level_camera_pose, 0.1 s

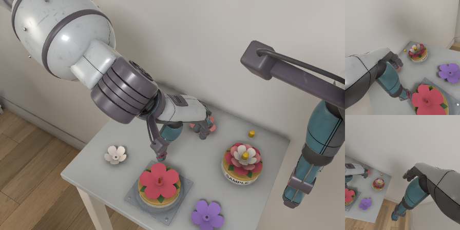R 197 318 205, 0 100 0, 61 0 79, 119, tips 21 -14 152, 30 130 154, 6 130 155. L 44 571 387, 0 100 1, -81 1 -58, 94, tips 22 -1 153, 30 -115 155, 6 -115 154. Camera 1459, 3 77 63, 100 -4 0
R549579301500600500561500579119t500500500i500500500m500500500 L511643347500600501419501442094t500500500i500500500m500500500

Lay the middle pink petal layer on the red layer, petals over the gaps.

L516644355501600500411501455094
